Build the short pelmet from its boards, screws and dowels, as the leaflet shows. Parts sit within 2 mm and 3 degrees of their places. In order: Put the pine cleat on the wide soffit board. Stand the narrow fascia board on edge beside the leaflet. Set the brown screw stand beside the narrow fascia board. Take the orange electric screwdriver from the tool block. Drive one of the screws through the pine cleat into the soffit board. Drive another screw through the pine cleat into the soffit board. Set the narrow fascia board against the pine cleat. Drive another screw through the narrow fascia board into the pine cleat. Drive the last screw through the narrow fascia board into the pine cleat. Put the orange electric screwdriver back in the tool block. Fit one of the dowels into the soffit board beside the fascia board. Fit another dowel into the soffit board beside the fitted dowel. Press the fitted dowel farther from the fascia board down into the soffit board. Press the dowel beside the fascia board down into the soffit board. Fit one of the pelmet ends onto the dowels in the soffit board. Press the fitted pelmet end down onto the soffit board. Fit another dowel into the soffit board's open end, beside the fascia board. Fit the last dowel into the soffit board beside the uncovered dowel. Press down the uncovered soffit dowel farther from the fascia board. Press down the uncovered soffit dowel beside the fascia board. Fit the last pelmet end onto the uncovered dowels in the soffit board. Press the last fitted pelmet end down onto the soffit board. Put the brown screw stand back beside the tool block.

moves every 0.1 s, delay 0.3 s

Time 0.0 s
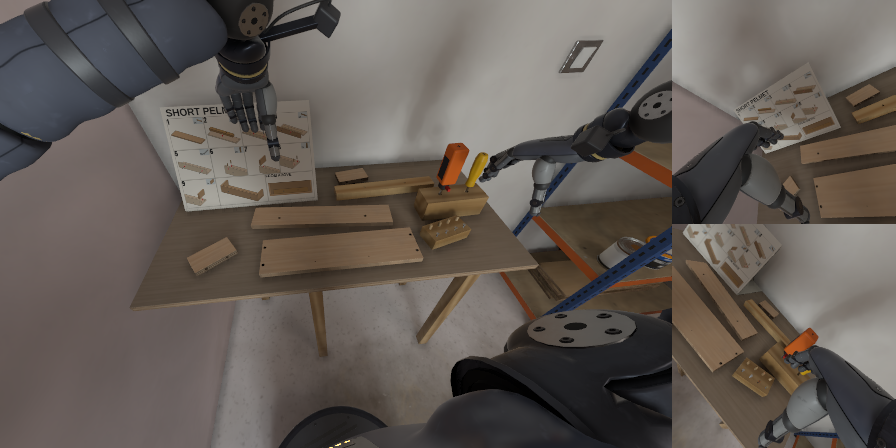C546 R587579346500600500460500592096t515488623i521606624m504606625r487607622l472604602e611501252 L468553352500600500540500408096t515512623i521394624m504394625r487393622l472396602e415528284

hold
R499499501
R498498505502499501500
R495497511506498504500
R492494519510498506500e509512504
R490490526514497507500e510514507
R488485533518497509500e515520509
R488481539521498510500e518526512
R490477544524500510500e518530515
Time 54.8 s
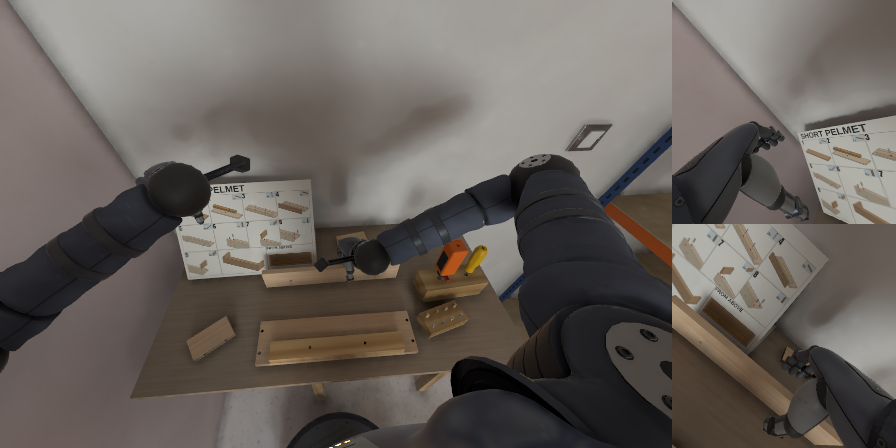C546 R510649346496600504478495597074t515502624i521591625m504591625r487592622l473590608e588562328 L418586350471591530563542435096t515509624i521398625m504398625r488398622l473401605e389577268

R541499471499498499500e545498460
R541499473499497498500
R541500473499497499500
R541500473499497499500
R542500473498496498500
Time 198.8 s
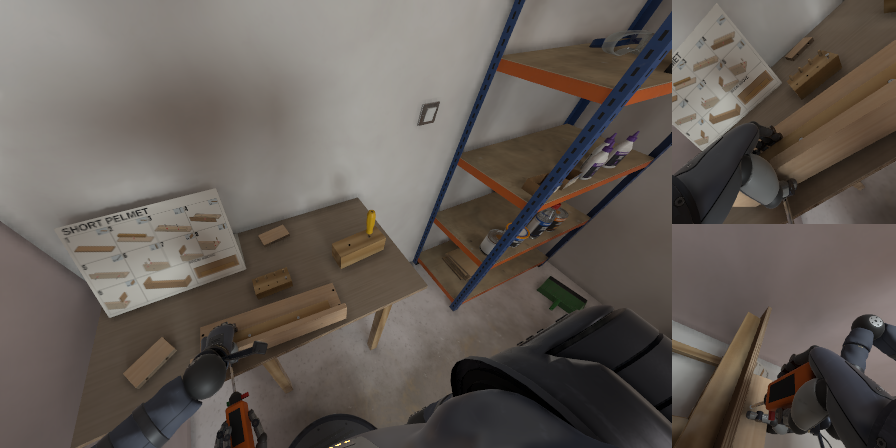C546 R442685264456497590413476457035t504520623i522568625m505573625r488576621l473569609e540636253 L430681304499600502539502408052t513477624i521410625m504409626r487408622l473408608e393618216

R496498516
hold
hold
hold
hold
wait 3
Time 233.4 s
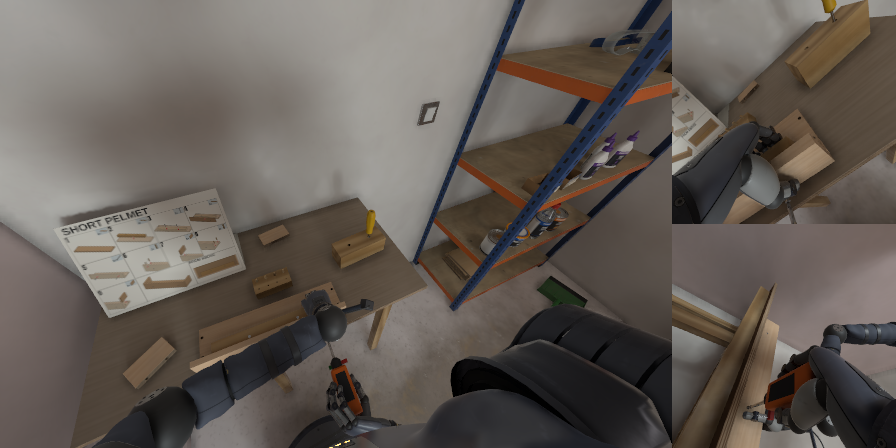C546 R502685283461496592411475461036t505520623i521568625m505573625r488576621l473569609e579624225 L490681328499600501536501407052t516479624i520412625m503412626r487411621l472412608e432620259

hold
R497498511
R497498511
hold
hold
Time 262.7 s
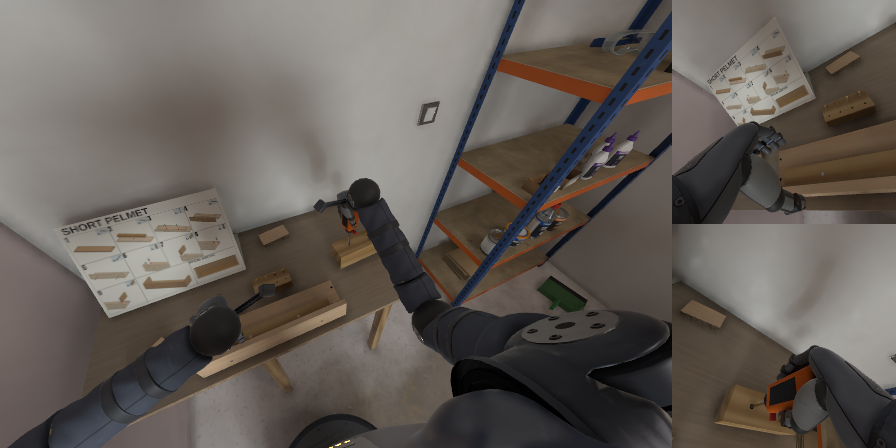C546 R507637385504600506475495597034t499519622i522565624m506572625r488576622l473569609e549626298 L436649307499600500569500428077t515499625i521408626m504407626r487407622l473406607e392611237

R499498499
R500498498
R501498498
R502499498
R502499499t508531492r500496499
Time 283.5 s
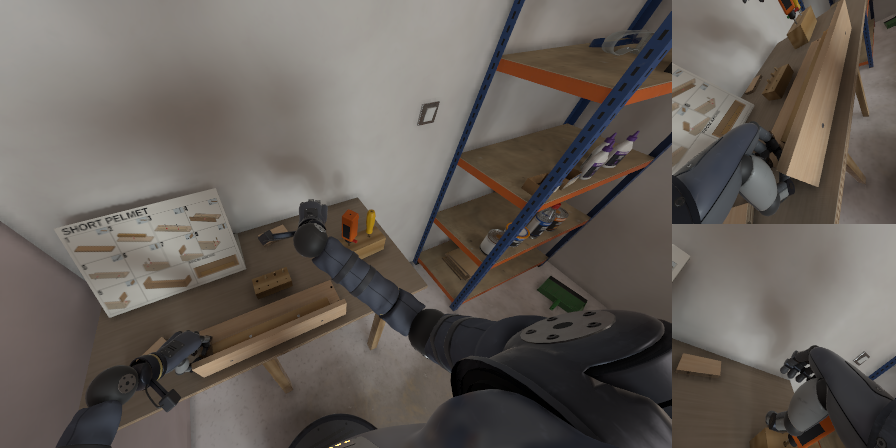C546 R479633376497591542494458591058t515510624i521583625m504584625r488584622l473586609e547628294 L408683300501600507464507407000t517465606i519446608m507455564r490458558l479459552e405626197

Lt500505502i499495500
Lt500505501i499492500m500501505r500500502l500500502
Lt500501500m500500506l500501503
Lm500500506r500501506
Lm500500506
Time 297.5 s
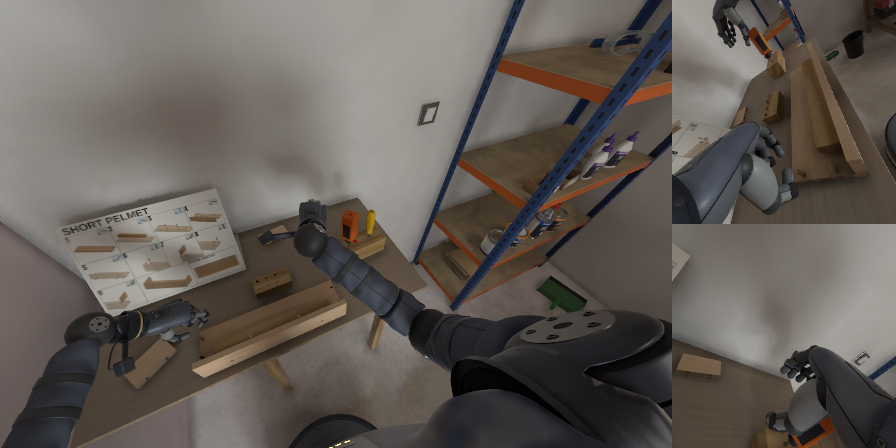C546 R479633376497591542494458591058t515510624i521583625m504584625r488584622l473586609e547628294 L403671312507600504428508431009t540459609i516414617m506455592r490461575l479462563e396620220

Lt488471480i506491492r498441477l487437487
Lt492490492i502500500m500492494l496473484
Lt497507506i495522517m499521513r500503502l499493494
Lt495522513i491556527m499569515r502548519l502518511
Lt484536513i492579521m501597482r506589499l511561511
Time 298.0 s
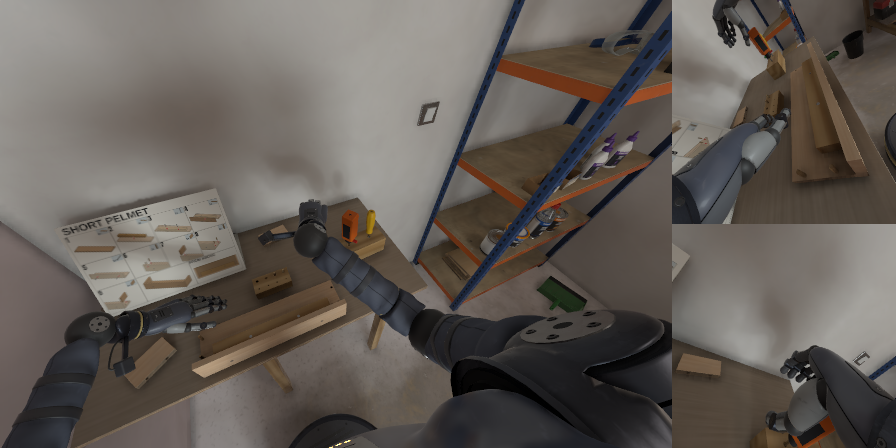C546 R479633376497591542494458591058t515510624i521583625m504584625r488584622l473586609e547628294 L403671312507600504428508431026t558397574i525361601m505353608r482358601l460383591e396620220

Lt472545503i498571506m503578455r507591462l517578483
Lt472537497i501541497m502537454r505553445l514559463
Lt481524494i501515497r502515462l509523461
Lt490511497i500504499m500501492l504503481
Lt492505496l501500493
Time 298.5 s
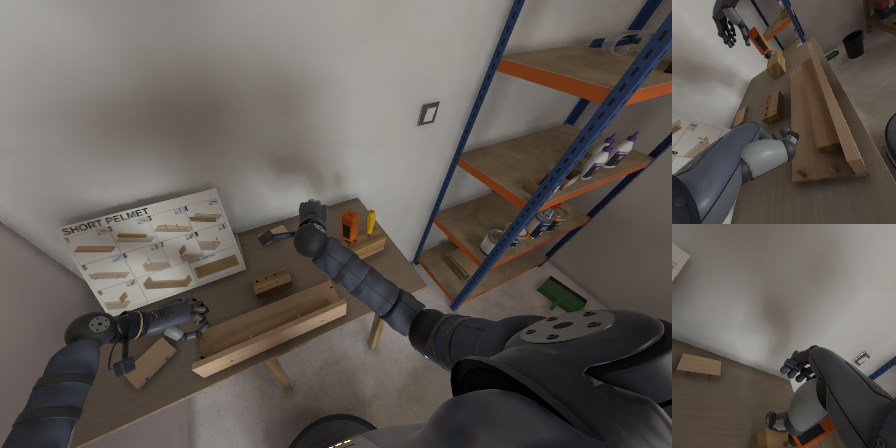C546 R479633376497591542494458591058t515510624i521583625m504584625r488584622l473586609e547628294 L403671312507600504428508431000t533443586i517448626m506455582r489459580l474459580e396620220

L500502500500500501500r500500499
L500507499498500504500
L500511498497500505500t499500498
L500511499498500504500
L500510499
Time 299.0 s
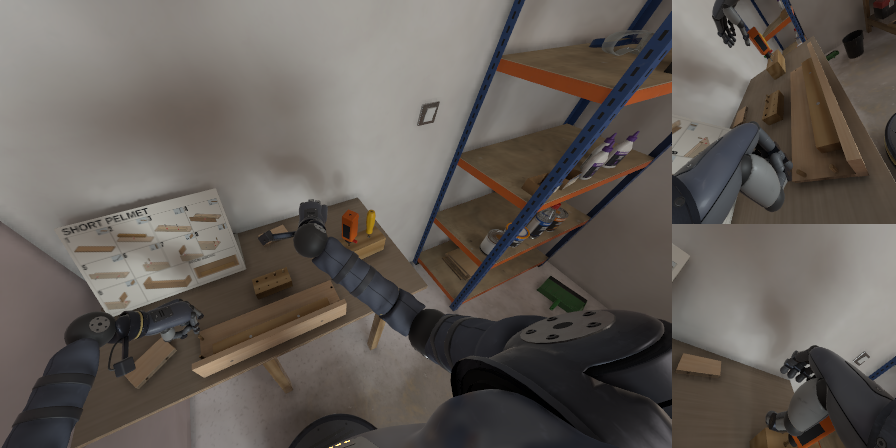C546 R479633376497591542494458591058t515510624i521583625m504584625r488584622l473586609e547628294 L402672312506600503428506431000t522455582i517452625m506456574r490460567l478461560e396620220

L501509500500500501500
L501509499
L500511498
L499514498i499498501
L499516498i499497501
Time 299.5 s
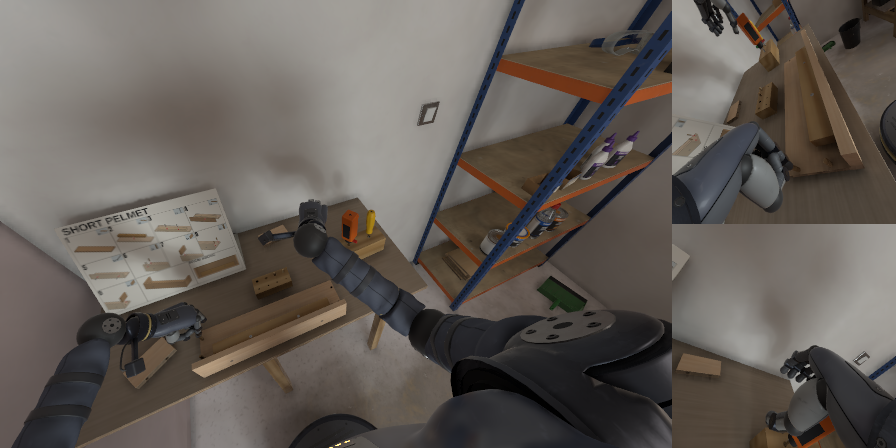C546 R479633376497591542494458591058t515510624i521583625m504584625r488584622l473586609e547628294 L402677312500600501428501431000t521455580i518454624m506456574r490460566l478461560e397621221

L499516497
hold
Li499494502
Li498493503
Li498492503
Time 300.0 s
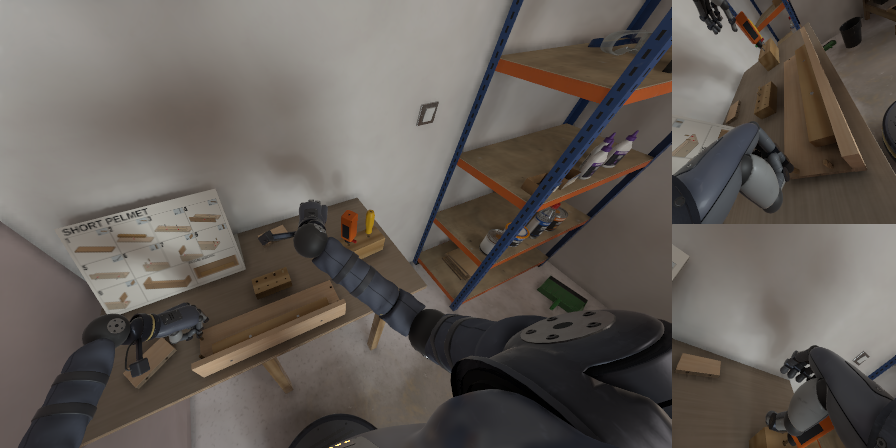C546 R479633376497591542494458590058t515510624i521583625m504584625r488584622l473586609e546628294 L402678313500600502428502430000t521456580i518457623m506456574r490460566l478461560e397621222

hold
Li498492503
L497509495i498491503
L497499495i498490503
L499491494i498489503e499500494
L503483493i498491502
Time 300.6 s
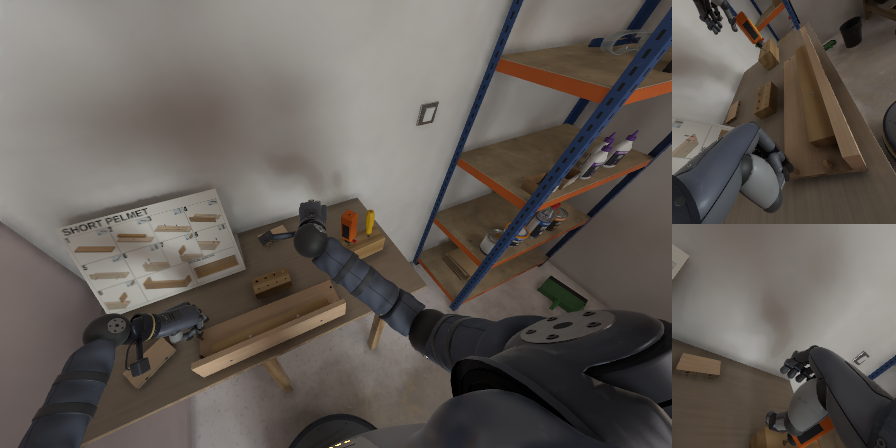C546 R479633376497591542494458590058t515510624i521583625m504584625r488584622l473586609e546628294 L402678313500600502428502430000t521456580i518457623m506456574r490460566l478461560e396621222

L507483486i500498501
L511491478i500502499
L512499475
L509504477i500503499
L506508485i500503499
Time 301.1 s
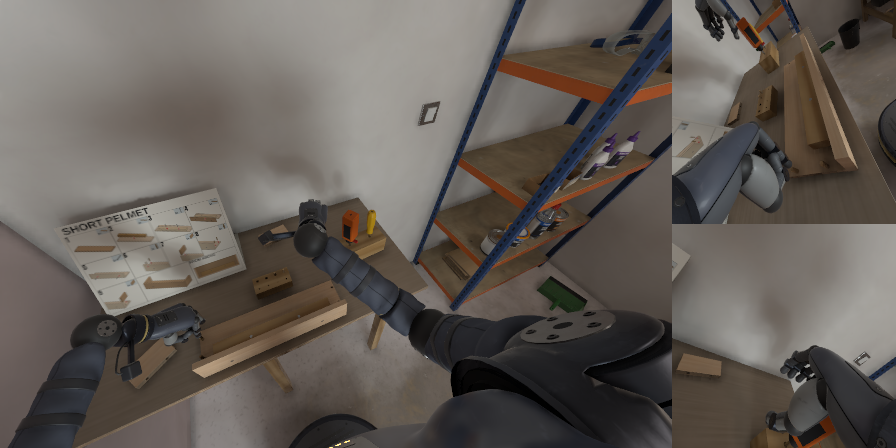C546 R479633376497591542494458591058t515510624i521583625m504584625r488584622l473586609e547628294 L404672307500600501428501431000t521456580i517449626m506456574r490460566l478461560e396621213

L503510494
L501511499499500500500i500500501
L501510500i500499500
L500510500
L500512499
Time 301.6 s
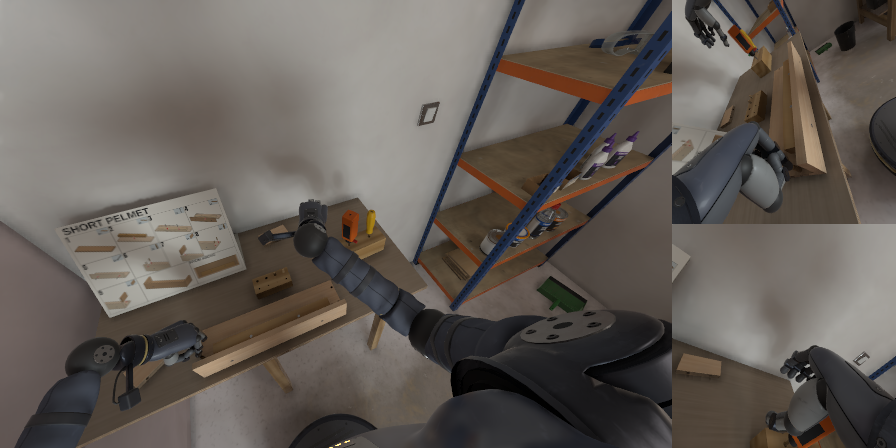C546 R479633376497591542494458591058t515510624i521583625m504584625r488584622l473586609e547628294 L408676299500600501428501431000t521456580i517454624m506456574r490460566l478461560e397621206

L500514499i499494502
L499516499i499493503
L499516498i498492503
hold
Li498492503
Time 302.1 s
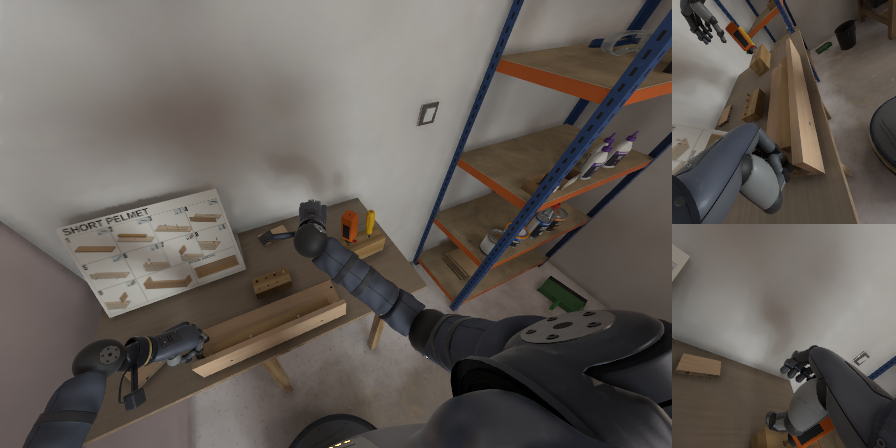C546 R479633376497591542494458590058t515510624i521583625m504584625r488584622l473586609e547628294 L408678300500600501428501430000t521457580i518458622m506456574r490460566l478461560e397622208

L497516496i498491503
Li498490504
Li498489504
Li498488504
L497511496i497485505
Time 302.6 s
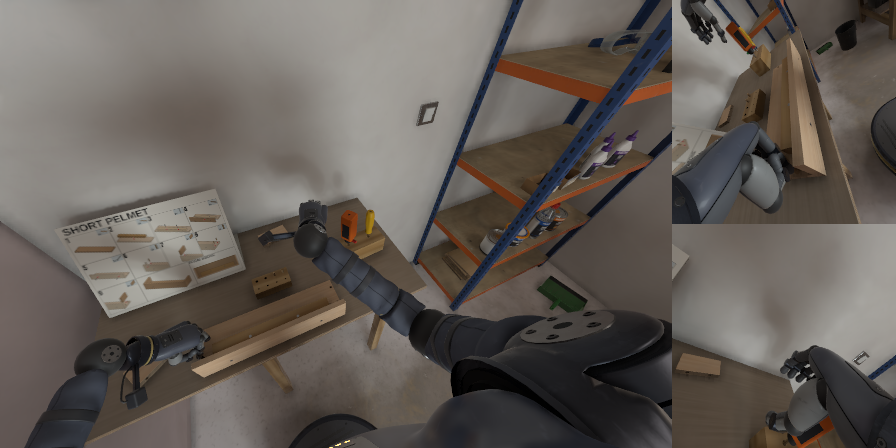C546 R479633376497591542494458590058t515510624i521583625m504584625r488584622l473586609e546628295 L408678300500600501428501430000t521457580i518459622m506456574r490460566l478461560e397622208

L497503496
L498492497i497485505
L500480500i497485504
L501469505501498500500i500501500
L503464510500496500500i501506498
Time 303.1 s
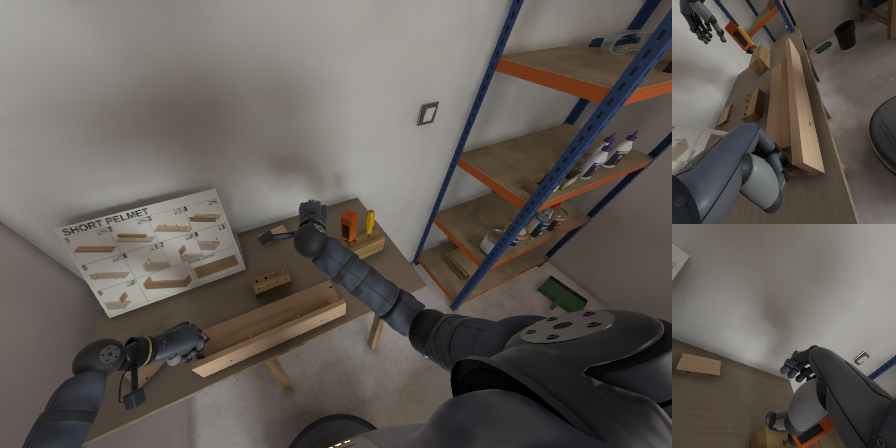C546 R479633376497591542494458591058t515510624i521583625m504584625r488584622l473586609e547628294 L408677299500600500428500430000t521456580i517451625m506456574r490460566l478461560e397621207

L505469522500491500500i501508498
L506479537500486500500i501505499
L508485546500482500500i500503499e514509537
L509486549500481500500e517509540
L510486548500481500500e517505541
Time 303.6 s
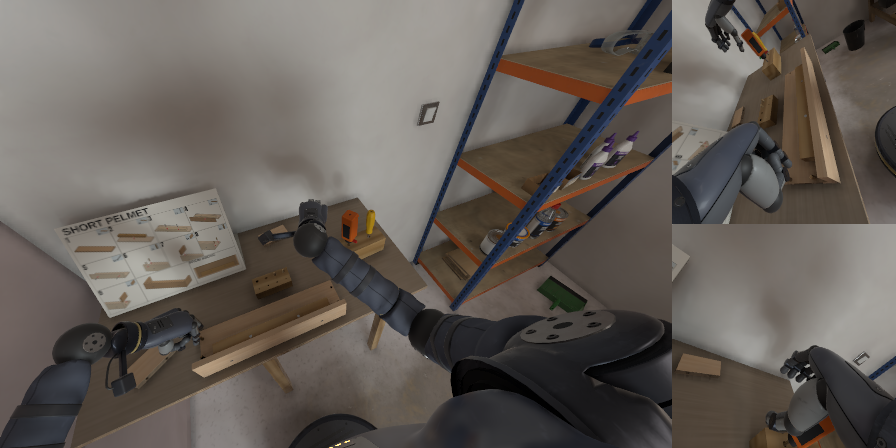C546 R479633376497591542494458590058t515510624i521583625m504584625r488584622l473586609e547628294 L409661306500600501436500423000t521456580i517450625m506456574r490460566l478461560e395621214

L509485547500481500500e518501541
L508485546500481501500
L508487546500482501500
L508489540501484501500
L506491530501488500500
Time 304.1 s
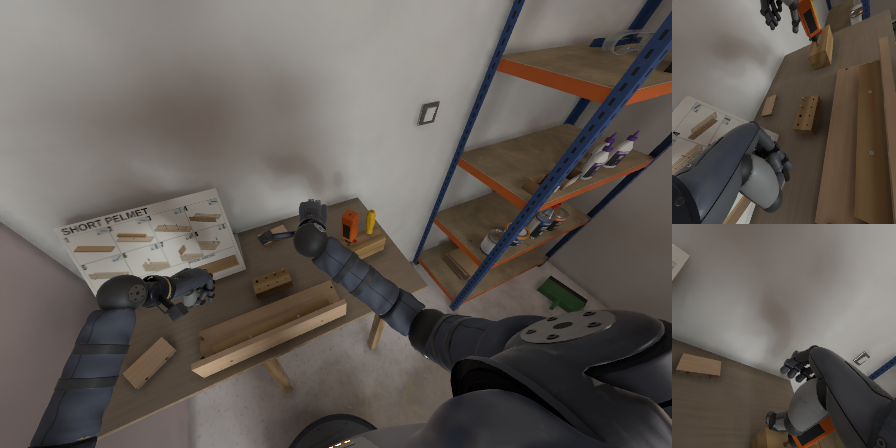C546 R479633376497591542494458591058t515510624i521583625m504584625r488584622l473586609e547628294 L414653333501600500467500406000t521456580i517452624m506456574r490460566l478461560e405622236

L504495517500493500500
L501498506
hold
hold
hold
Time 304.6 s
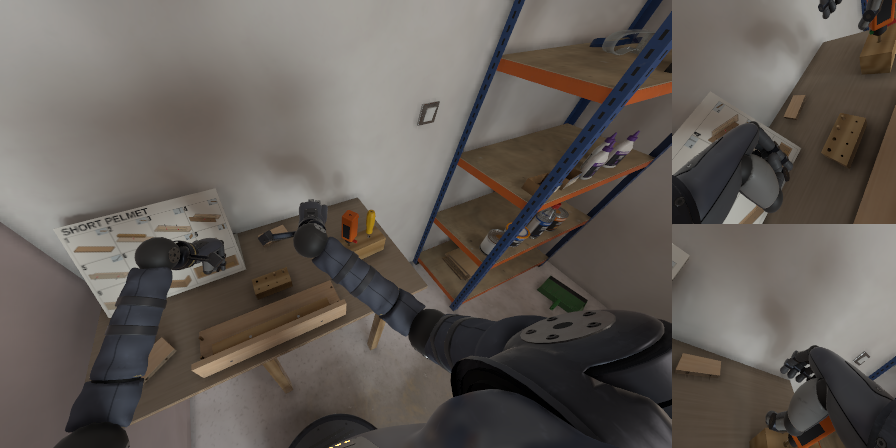C546 R479634376497591542494458591058t515510624i521583625m504584625r488584622l473586609e547628294 L417649349500600499489499401000t521455580i517452624m506456574r490460566l478461560e411620249

hold
B500500501
B503500509
B507500525
L498501500500499500500 B512500543
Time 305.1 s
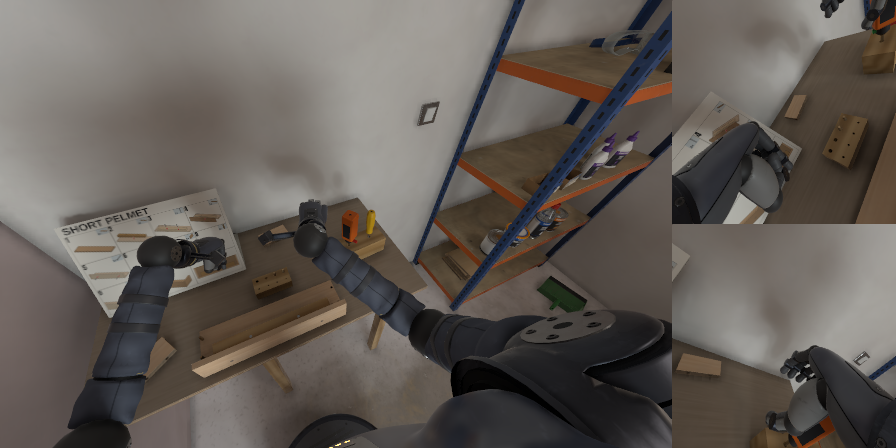C546 R479634376497591542494458591058t515510624i521583625m504584625r488584622l473586609e547628294 L417649349500600500489500401000t521456580i517452624m506456574r490460566l478461560e411620248

R496501501 B516501556
B519501564
R497500500 L498501500 B520501567
L499500499 B519501564
B516501557
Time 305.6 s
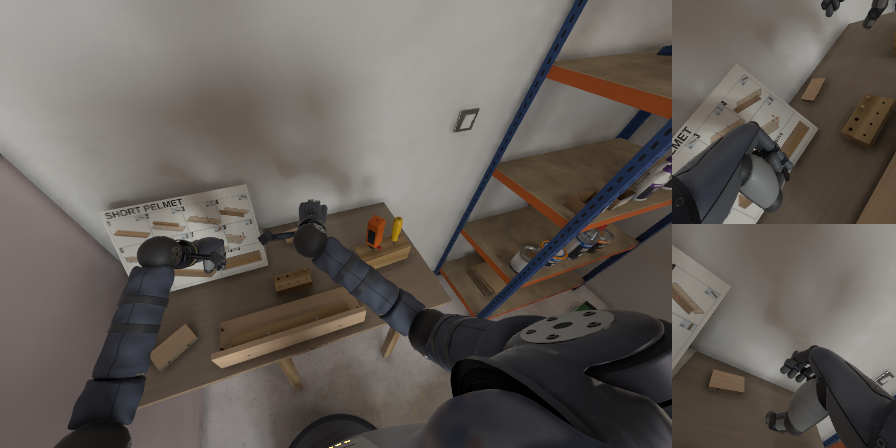C546 R479634376497591542494458591058t515510624i521583625m504584625r488584622l473586609e549628291 L417649349500600500490500401000t521456580i517452624m506456574r490460566l478461560e413620249

B513501544
L502499499 B508501528
R502500500 L503499500
R504500500
hold
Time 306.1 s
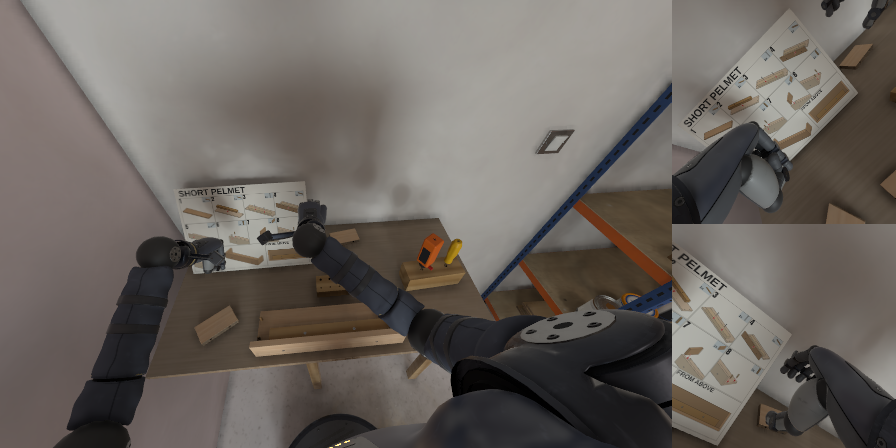C546 R479634376498591542494458591058t515510624i521583625m504584625r488584622l473586609e547628294 L417649349500600500490500401000t521456580i517452624m506456574r490460566l478461560e412620248

R502499499 L502499500
hold
hold
hold
hold
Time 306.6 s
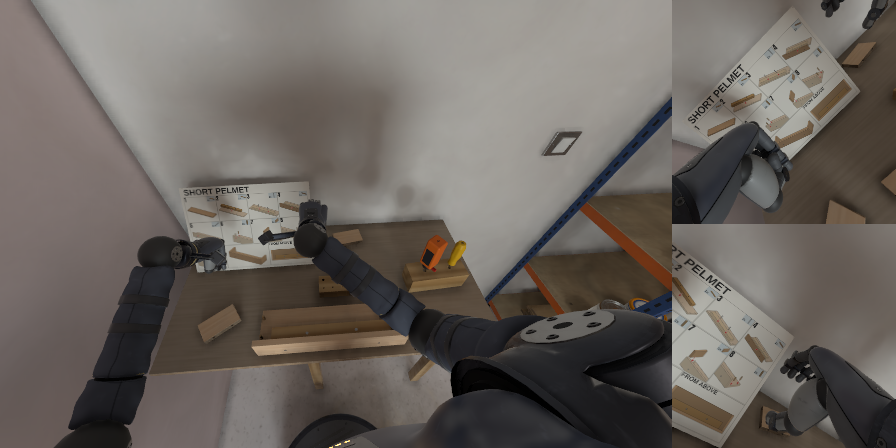C546 R479633376497591542494458591058t515510624i521583625m504584625r488584622l473586609e547628294 L417649349500600500490500401000t521456580i517452624m506456574r490460566l478461560e411620249

R502500501t500499500i500501500m500501500r500501500l500501500 B500500500
R507506506498499500500t500491500i500509500m500509500r500509500l500506499
R513512513495498499500t500490500i500510500m500510500r500510500l500507498
R520520521493497499500l500506498
R527524526491496499500l500504499
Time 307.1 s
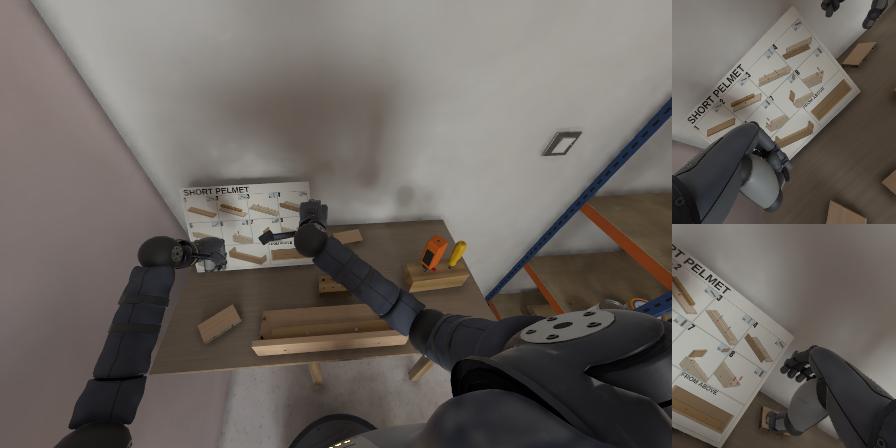C546 R480634377497591541493459591062t515508624i521585626m504586625r488586622l473588609e548628294 L417649349500600500490500401000t521456580i517452624m506456574r490460566l478461560e412620249

R531527529490496499500i500501500
R531527530490496498500
R530528530489496498500
R530528530489496499500
R531528530490496499500
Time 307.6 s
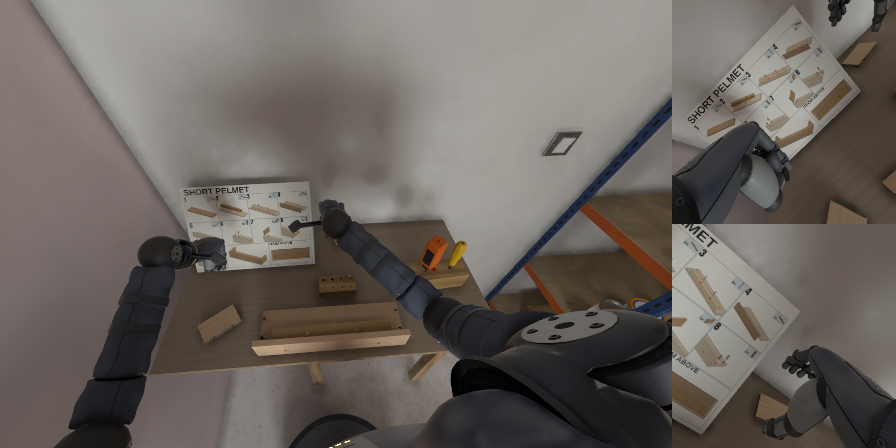C546 R494648391498597524486476596078t515500624i521593625m504593625r488594622l473595607e557623301 L417649349500600500490500401000t521456580i517452624m506456574r490460566l478461560e411620248

R530528529490496498500
R527530526491496498500
R523531522493497499500
R513528513496499499500
R504523503
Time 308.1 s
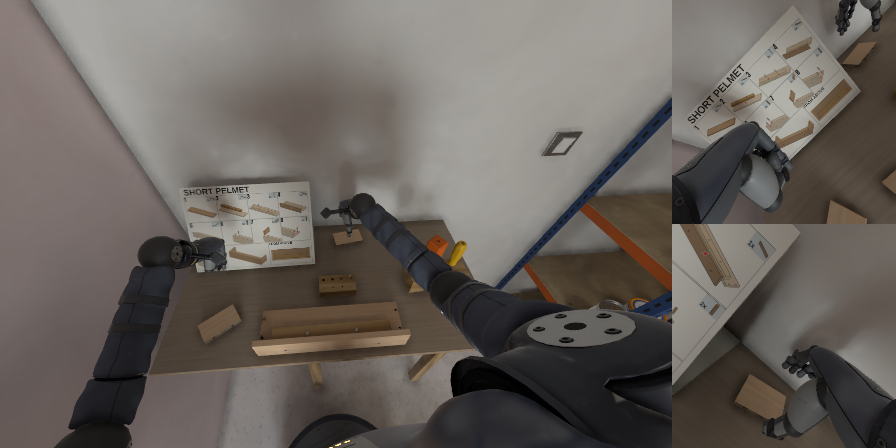C546 R511665406500600504478496597079t515500624i521594625m504594625r488594622l473595607e559615312 L417649349500600500490500401000t521455580i517452624m506456574r490460566l478461560e412620248

R500513499500500500500
hold
hold
hold
R502509500
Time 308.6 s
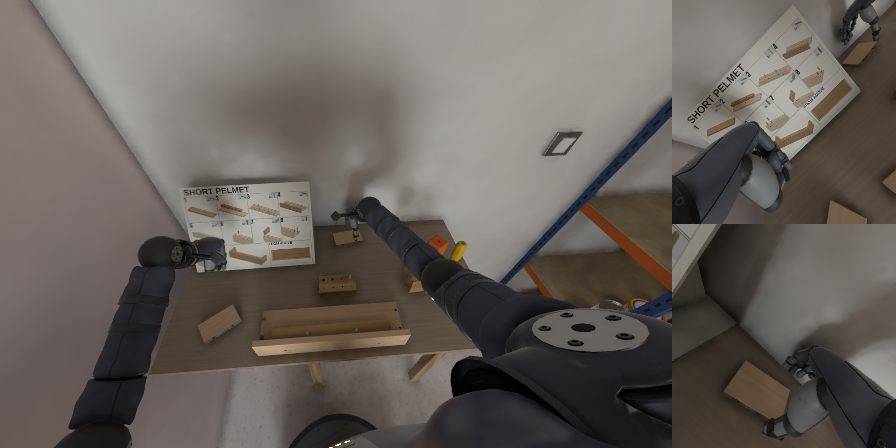C546 R515674409500600500476500597079t515500624i521594625m504594625r488594622l473595607e555613315 L418649349500600500490500401000t521456580i517452624m506456574r490460566l478461560e412620249

R504516500500501500500
R503518500
R501516500
R500515499
R500512499
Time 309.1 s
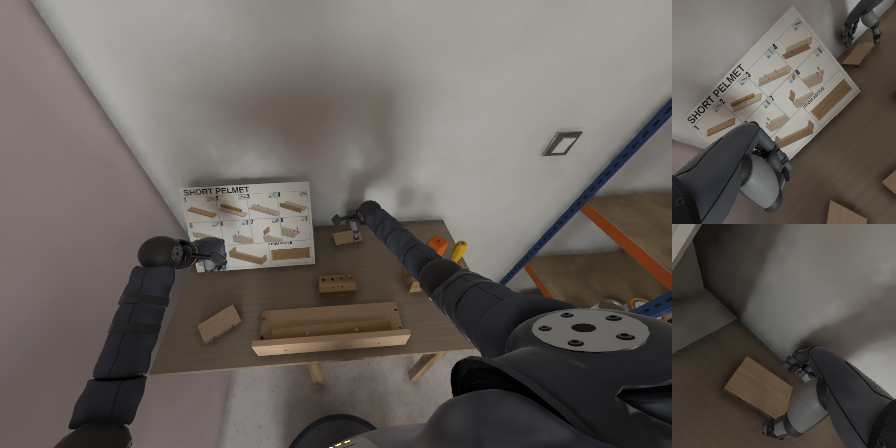C546 R516680409500600500477500597079t515500624i521594625m504594625r488594622l473595607e553613315 L417649349500600500490500401000t521455580i517452624m506456574r490460566l478461560e412620248

R501507500
hold
hold
hold
Rt500509500i500492500m500491500r500492500l500488502
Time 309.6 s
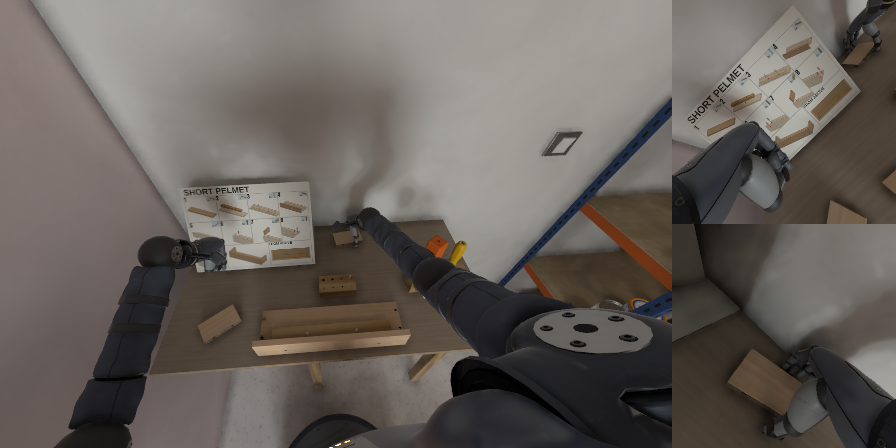C546 R516685409500600500477500597079t515500624i521594625m504594625r488594622l473595607e551612315 L417649349500600500490500401000t521456580i517452624m506456574r490460566l478461560e412620248

Rt500512500i500488500m500488500r500488500
Rt500512500i500489500m500488500r500489500
Rt500505500i500498500m500499500l500498500
Rt501522497i500491499m500496499r500497500l500499500
Rt503541490i499481497m500491498r500495499
Rt504550484i499474495m500486497r500493499
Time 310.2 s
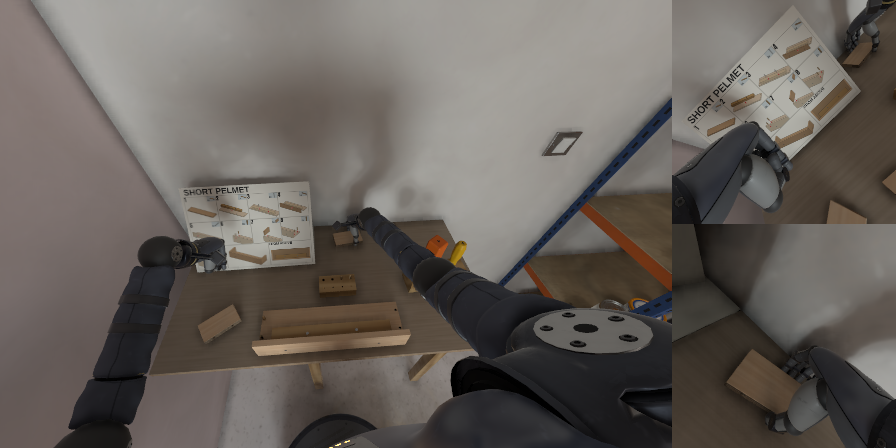C546 R516685409500600500477500597059t515509624i521583626m504583625r488583622l473583609e551612315 L417649349500600500490500401000t521456580i517452624m506456574r490460566l478461560e412620248

Rt503543487i499476496m500487498
Rt502540489i500475496m500485498l500496500
Rt501533492i500480497m500488498r501494500
Rt499526495i501484499m500491499r501496500
Rt498518497i500489499m501493499r500497500
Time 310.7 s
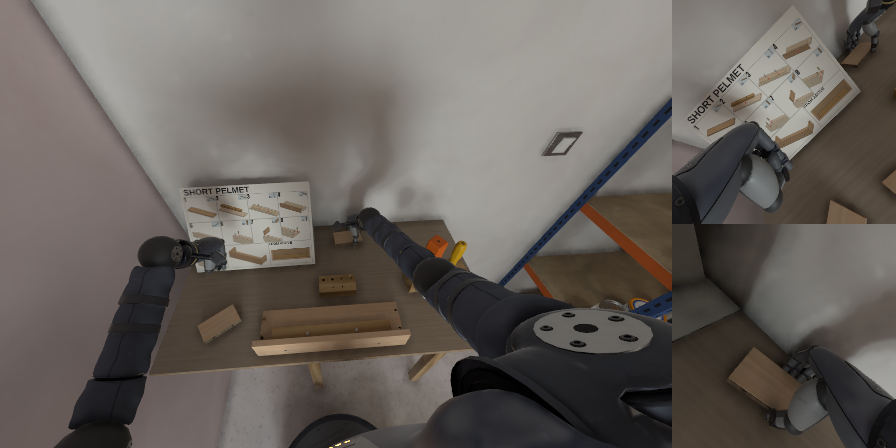C546 R516685409500600500477500597055t516513624i520584625m504583625r487583622l473582609e551612315 L417649349500600500490500401000t521456580i517452624m506456574r490460566l478461560e412620248

Rt498513499i500491500m501494500r500498500
R500493500t498508499i500494500m500496500r500499500
R500483500i500495500
R500476500t499514499i500493500m500495499r500498500
R500474499t500522497i500489499m500493499
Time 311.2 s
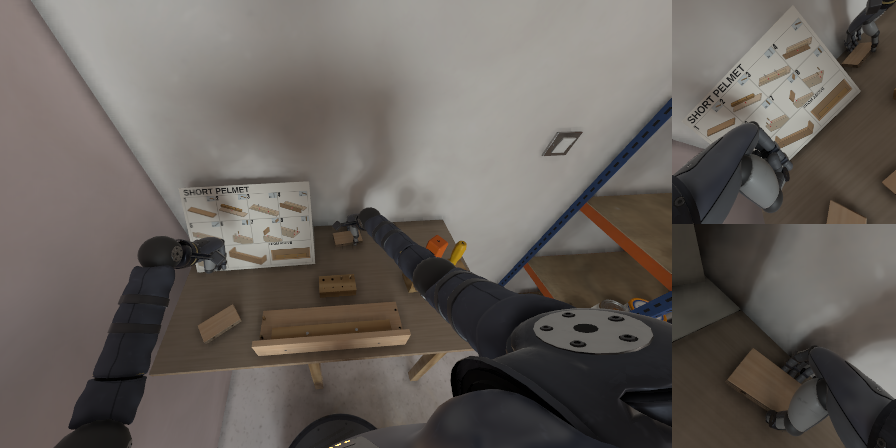C546 R516684409500600500477500597057t515510624i521583626m504583626r487583622l473579609e552612315 L418649349500600500490500401000t521456580i517452624m506456574r490460566l478461560e412620248

R500480499t501528495i500486498m500491498r500496499
Rt501529495i500486498
R500499500t501528495
Rt501526496i500487499
Rt501525496i500488499m501492499
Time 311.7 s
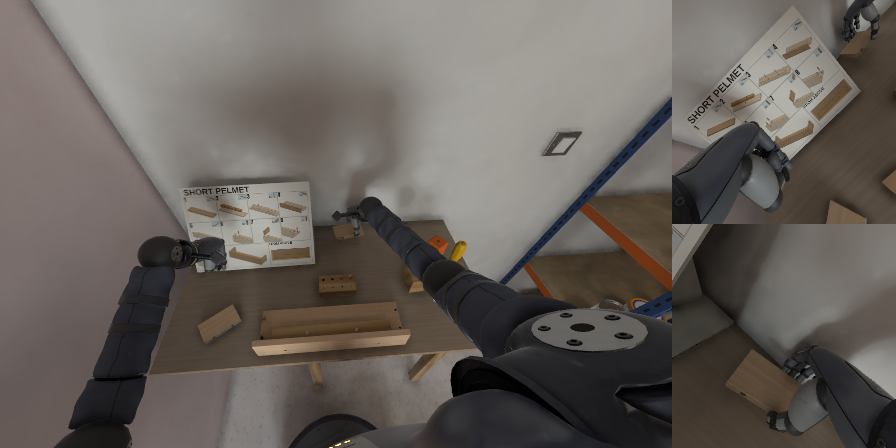C546 R516674409500600500477500597056t514511624i521582625m504582625r487582621l473579609e556613314 L417649349500600500490500401000t521456580i517452624m506456574r490460566l478461560e412620249

Lt500500502i500497501
Lt499502518i499483504m500499511r500501505l500500501
Lt497519539i500464505m499490532r499499524l501502514
Lt495542541i502455501m498461547r498473550l499490538
Lt495553525i504461496m498441538r497445550l494457546
Lt497539507i504474495m499455520r498436530l493437529
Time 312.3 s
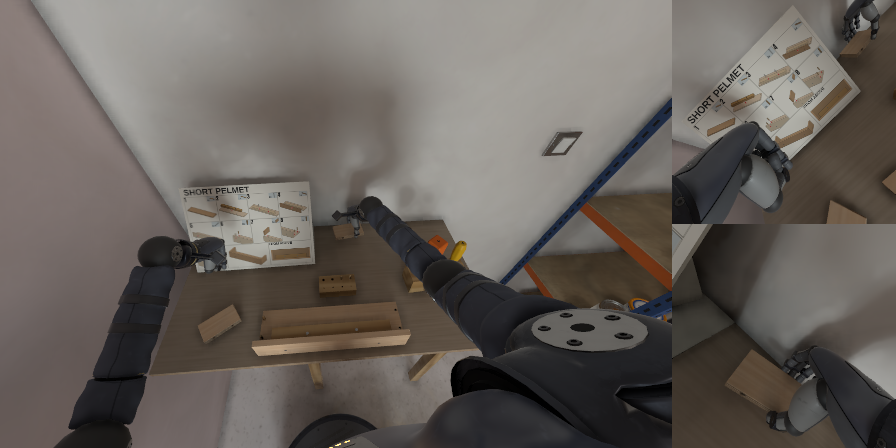C546 R516674409500600500477500597056t514511624i521582625m504582625r487582621l473579609e556613314 L417649349500600500490500401000t520456590i517443627m506456580r490461569l478462561e412620249

Rt501524497 Lt499520498m500474502r500462507l495445505
Lt500508498m500489499r500482498l500474495
Lr500492498l501491496
Rm500493499r500497500 Lt500502500l500496498
Rt501523497i500489499
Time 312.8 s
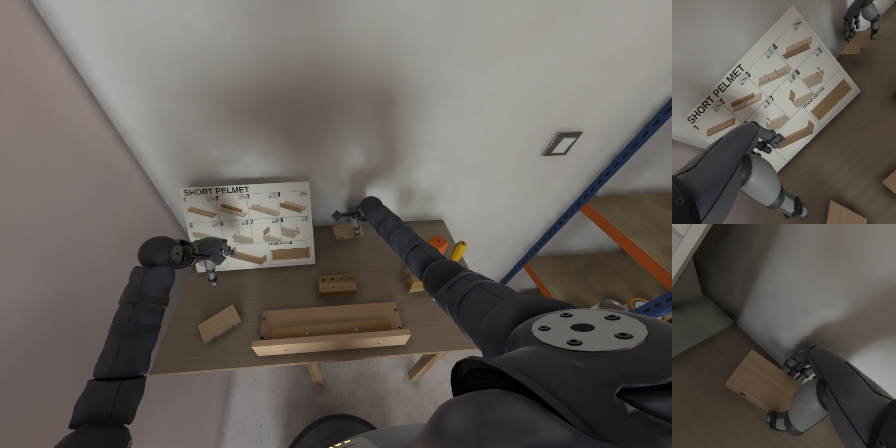C546 R516674409500600500477500597056t514511624i521582625m504582625r487582621l473579609e556613314 L417649349500600500490500401096t515510623i521398625m504398625r488399623l472400604e412620248

Ll500498499
hold
hold
R498488497504500499500e510502496 Lt500492501i500507500m500510500r500509500l500506503
R496475494508500499500 Lt500488501i500510500m500513500r500513500l500509505
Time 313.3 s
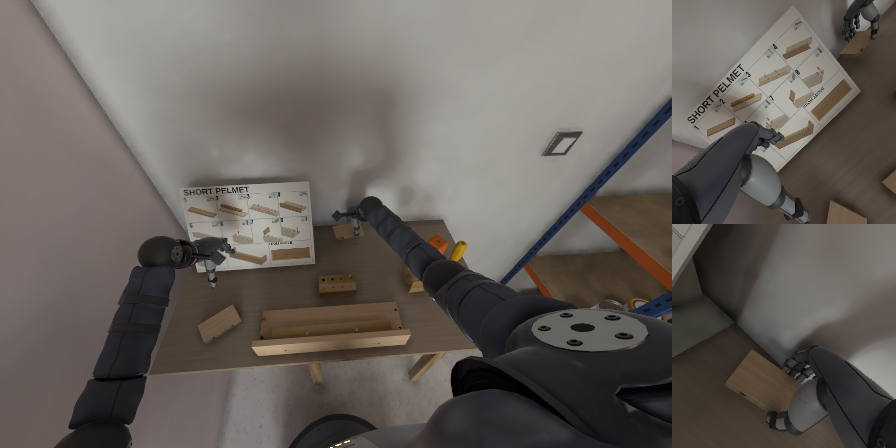C546 R516674409500600500477500597056t514511624i521582625m504582625r487583621l473579609e556613314 L417649349500600500490500401096t515512623i521397625m504394625r487393621l472396602e412620248

R495463491512501499500 Lt500487501i500511500m500513500r500512500
R494455489516501498500 Lt500487500i500510499m500513500r500512500l500506503
R493450488518501498500 Lt500487500i500512500m500513500r500513500l501508503
R491449487518500498500 Lt500487500i500512500m500512500r500512500l501510502
R489453485518500498500 Lt500488500i500513500m500512500r500512500l500511501
